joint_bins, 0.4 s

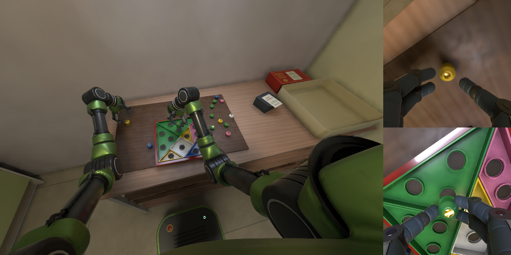R joints -11 26 100 29 -97 141, 606 -66 87, 0 -1 -100, -48 -88 0, 20, tips 0 -19 145, 12 18 147, -12 19 146. L joints 6 42 70 29 -82 136, 744 243 67, 0 0 -100, 76 -65 0, 33, tips 0 26 145, 12 -24 146, -12 -24 146. Torso joints 517. Base. Camera 107 -18 714, 58 -15 -80, -25 -97 0

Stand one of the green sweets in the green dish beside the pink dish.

128 125 125 128 133 125 11 128 128 128 128 128 128 128 128 128 127 126 123 128 134 125 67 128 128 128 128 128 128 128 128 128 128 128 128 128
